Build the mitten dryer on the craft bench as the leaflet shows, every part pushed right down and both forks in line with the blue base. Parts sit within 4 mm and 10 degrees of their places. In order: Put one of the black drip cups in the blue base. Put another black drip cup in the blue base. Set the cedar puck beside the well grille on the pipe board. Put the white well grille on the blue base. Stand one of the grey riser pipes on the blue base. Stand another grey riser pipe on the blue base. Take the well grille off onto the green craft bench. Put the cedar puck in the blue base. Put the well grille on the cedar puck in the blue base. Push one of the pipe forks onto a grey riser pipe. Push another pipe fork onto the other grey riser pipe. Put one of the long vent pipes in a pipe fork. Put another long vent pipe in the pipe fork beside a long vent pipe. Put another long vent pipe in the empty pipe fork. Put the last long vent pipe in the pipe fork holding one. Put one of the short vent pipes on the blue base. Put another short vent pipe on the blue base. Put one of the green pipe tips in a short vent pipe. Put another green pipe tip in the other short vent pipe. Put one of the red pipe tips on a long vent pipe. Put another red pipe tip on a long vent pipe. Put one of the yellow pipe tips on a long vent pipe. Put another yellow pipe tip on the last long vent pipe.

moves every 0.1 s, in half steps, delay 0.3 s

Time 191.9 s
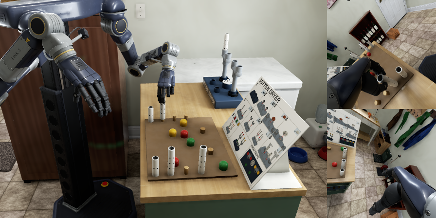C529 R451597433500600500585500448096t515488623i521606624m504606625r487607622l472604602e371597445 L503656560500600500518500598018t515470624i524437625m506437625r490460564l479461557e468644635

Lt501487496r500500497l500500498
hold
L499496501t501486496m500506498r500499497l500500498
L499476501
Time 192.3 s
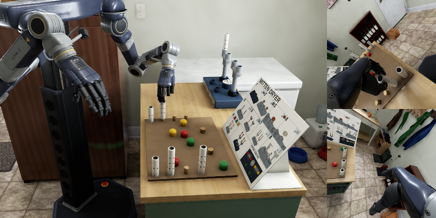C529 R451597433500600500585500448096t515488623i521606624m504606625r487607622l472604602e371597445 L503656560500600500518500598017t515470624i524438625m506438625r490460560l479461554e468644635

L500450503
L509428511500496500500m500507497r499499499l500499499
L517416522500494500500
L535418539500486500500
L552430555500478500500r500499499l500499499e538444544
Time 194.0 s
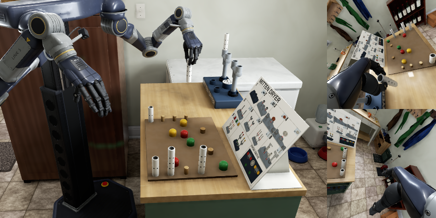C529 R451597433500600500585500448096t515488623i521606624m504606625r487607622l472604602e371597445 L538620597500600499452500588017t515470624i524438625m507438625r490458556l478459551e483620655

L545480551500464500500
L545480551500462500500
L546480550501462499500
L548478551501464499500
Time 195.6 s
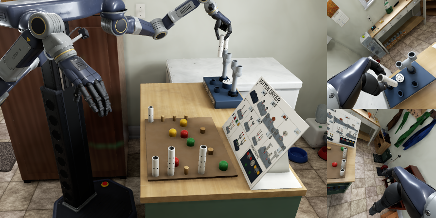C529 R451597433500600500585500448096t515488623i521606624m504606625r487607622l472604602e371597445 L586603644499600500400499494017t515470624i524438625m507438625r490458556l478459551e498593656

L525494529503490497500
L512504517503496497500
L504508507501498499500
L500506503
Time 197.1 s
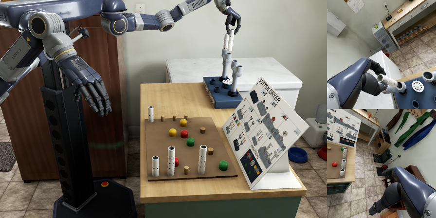C529 R451597433500600500585500448096t515488623i521606624m504606625r487607622l472604602e371597445 L598600657500600500403500475017t515470624i524438625m507438625r490458556l478459551e504585651

L491510489
L491512486
L493512487
L493516493
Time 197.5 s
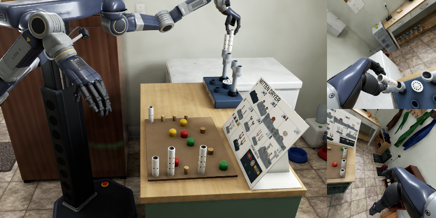C529 R451597433500600500585500448096t515488623i521606624m504606625r487607622l472604602e371597445 L598602656500600500403500475017t515470624i524438625m507438625r490458556l478459551e503586651

L494520497
L497520500
L499520501497500500500
L499518501
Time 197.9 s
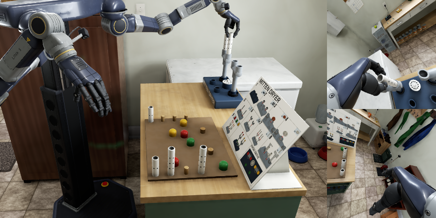C529 R451597433500600500585500448096t515488623i521606624m504606625r487607622l472604602e371597445 L597605654500600500403500475017t515470624i524438625m507438625r490458556l478459551e502590652

L499518501499500499500e497508503
L497510500499500499500t502486496r500499499e496504504
hold
hold
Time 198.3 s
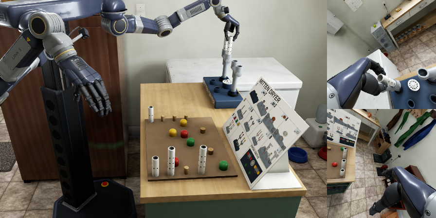C529 R451597433500600500585500448096t515488623i521606624m504606625r487607622l472604602e371597445 L597610655500600499403500475017t515470624i524438625m507438625r490458556l478459551e501593652

hold
hold
hold
Lt501490497i499506498m499505498
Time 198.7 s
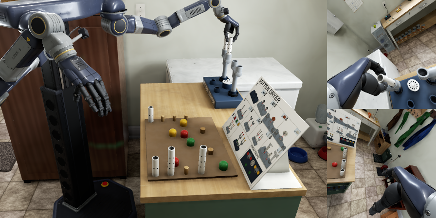C529 R451597433500600500585500448096t515488623i521606624m504606625r487607622l472604602e371597445 L597610655500600499403500475017t516470624i524438625m507438625r490457556l478459551e501593653

L499496501t500497499i500502499m500502499
Lt500501500i500499500m500499500
L497498500t500502500i500497500m501498500
Lt500503500i500496500m500496500
Lt500504500i500496500m500496500
Lt500507500i500491500m500491500r500502504l500500503
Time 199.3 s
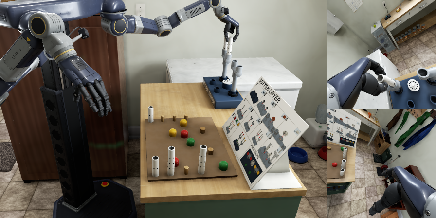C529 R451597433500600500585500448096t515488623i521606624m504606625r487607622l472604602e371597445 L597610655500600499403500475019t515472624i524438625m506438625r490457556l478459551e501592652

Lt500505500r500501503l500501503
Lm500495500r500502507l501502506
L497494500t500502500i500497500m500497500r500501504l500501504
L497472500l500500503
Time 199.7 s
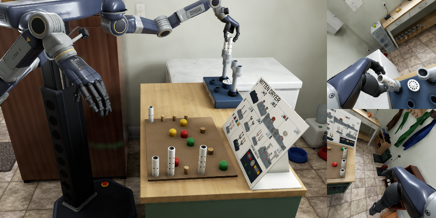C529 R451597433500600500585500448096t515488623i521606624m504606625r487607622l472604602e371597445 L597610655500600499403500475033t515478624i524430625m507430625r490458558l478459552e501592652

L496452493r500500502l500500502
L485460461500504500500r500500502
L474484426500506500500r500500502
L468508406500510500500r500500502l501500501e494532497
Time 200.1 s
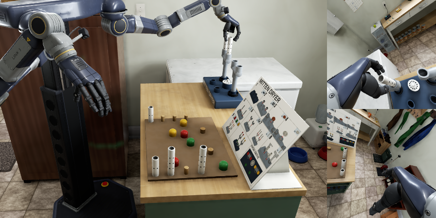C529 R451597434500600500585500448096t515488623i521606624m504606625r487607622l472604602e371597445 L597607655500600498403500475040t515480624i524426625m507426625r490460562l478460557e502589652

L468520397500512500500r500500502e498532493
L467524396500512500500e501534487
L465526397500514500500l500500501e504534482
L465526397499516501500e507530479
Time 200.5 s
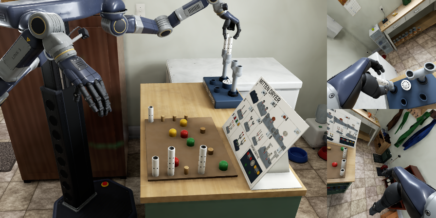C529 R451597433500600500585500448096t515488623i521606624m504606625r487607622l472604602e371597445 L593604641500600499402500480040t515480624i524425625m507425625r490460565l478461558e502593652

L467524396499516501500e509526476
L468524397500516500500e509526473
L467524399500518500500e512520470
L467526399499520501500e513518469
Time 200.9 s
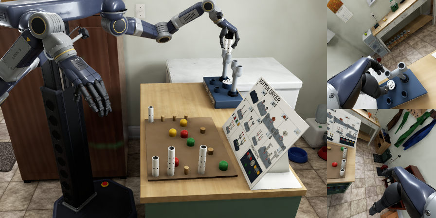C529 R451597433500600500585500448096t515488623i521606624m504606625r487607622l472604602e371597445 L585611615500600499400500492040t515480624i524425625m507425625r490460566l479461560e502602647

L467526399499520501500e513518466
L467524399500518500500e515516461
L468524397500520500500e516512460
L468524397500520500500e516512457
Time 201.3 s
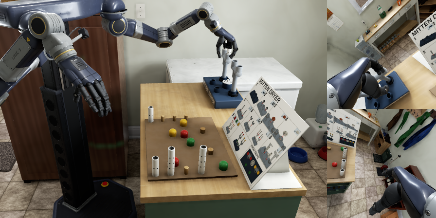C529 R451597433500600500585500448096t515488623i521606624m504606625r487607622l472604602e371597445 L578616592500600499400500505040t515480624i524425625m507425625r490460566l479461560e504607641

L467524399500520500500e516510454
L467524399500520500500e516508452
L467526399500520500500e516506449
L468526400500520500500e514504447
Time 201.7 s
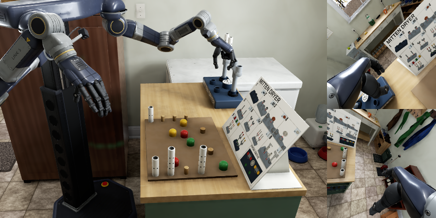C529 R451597433500600500585500448096t515488623i521606624m504606625r487607622l472604602e371597445 L571622570500600500402500520040t515480624i524425625m507425625r490460566l479461560e508609632

L468524400499520501500e513504446
L467524399497520500500e513502443
L467526399499520499500e510500440
L468524400499520499500e509498436
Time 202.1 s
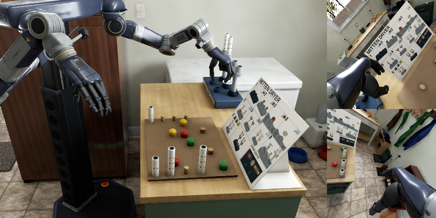C529 R451597433500600500585500448096t515488623i521606624m504606625r487607622l472604602e370597445 L564628547500600500406500535040t515480624i524425625m507425625r490460566l479461560e511610620

L468524400500518500500e506496433
L468524400500518500500e503496431
L468524400499518499500e500494428
L468524400499518499500e496492427
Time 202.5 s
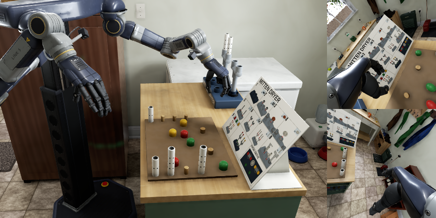C529 R451597433500600500585500448096t515488623i521606624m504606625r487607622l472604602e370597445 L557634524499600500413500549040t515480624i524425625m507425625r490460566l479461560e513610606

L468524400499516499500e491490422
L467524399499514499500e487488418
L468524400499514499500e481486416
L468524403499512499500e476484416
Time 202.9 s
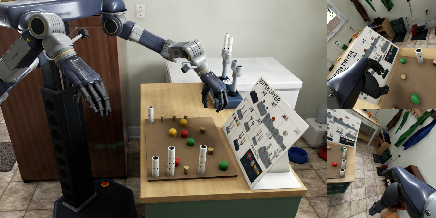C529 R451597433500600500585500448096t515488623i521606624m504606625r487607622l472604602e370597445 L551639504500600500419499559040t515480624i524425625m507425625r490460566l479461560e512608594

L470522407499512499500e470482416
L474518423499510499500e469482426
L480512442
L488508463497502500500
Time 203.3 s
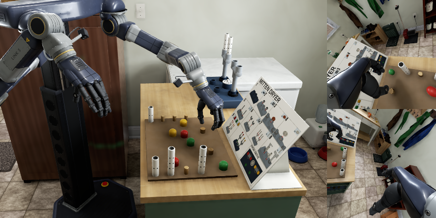C529 R451597433500600500585500448096t515488623i521606624m504606625r487607622l472604602e370597445 L543645479500600501427499568040t515480624i524425625m507425625r490460566l479461560e506604571

L492504479
L496502490500502500500
L497500494
L499500499
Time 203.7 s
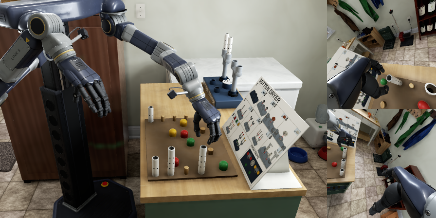C529 R451597433500600500585500448096t515488623i521606624m504606625r487607622l472604602e371597445 L539648467500600500429500571040t515480624i524425625m507425625r490460566l479461560e501602562

hold
hold
hold
hold
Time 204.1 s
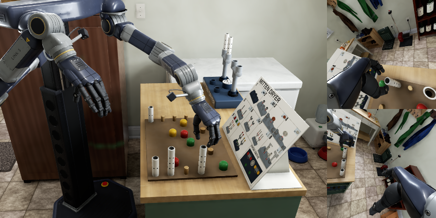C529 R451597433500600500585500448096t515488623i521606624m504606625r487607622l472604602e371597445 L539649465500600501430499571040t515480624i524425625m507425625r490460566l479461560e500601560

hold
L502498507
hold
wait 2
L499516504t500499500i499501500
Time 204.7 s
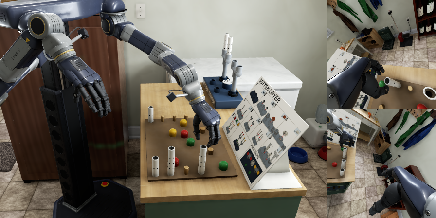C529 R451597433500600500585500448096t515488623i521606624m504606625r487607622l472604602e371597445 L539649465500600500430500571040t515480624i524425625m507425625r490460566l479461560e501601561

L499532504t500495500i499503500m499503500r500500499l500500499
L497538503t500499500i500502500m499502500r499500500l500501500
L497536503t500496500i500502500m500503500r500500499l500500499
L497530503t500501500i501500500m500501500r500500501l501500500
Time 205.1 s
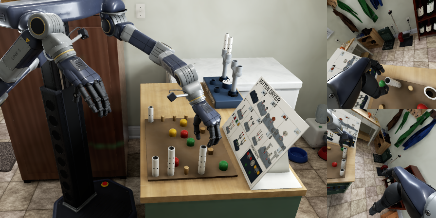C529 R451597433500600500585500448096t515488623i521606624m504606625r487607622l472604602e371597445 L539651466500600501430499571039t515480624i524426625m507426625r490460566l479461560e500603561

L499520504m501500500
L499510504m500499500l500500501
hold
Li499500500
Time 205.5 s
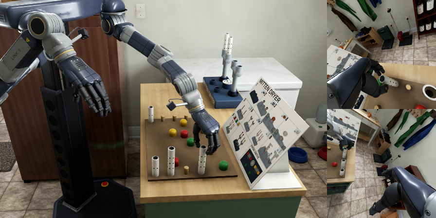C529 R451597433500600500585500448096t515488623i521606624m504606625r487607622l472604602e371597445 L539659465500600501430499571034t515477624i524428625m506428625r490460566l479461559e498605560

hold
Lt500496500i500504500m500504500
Li500505500m500505500
L500500503t500496500i500505500m500505500
Lt500496500i500505500m500505500
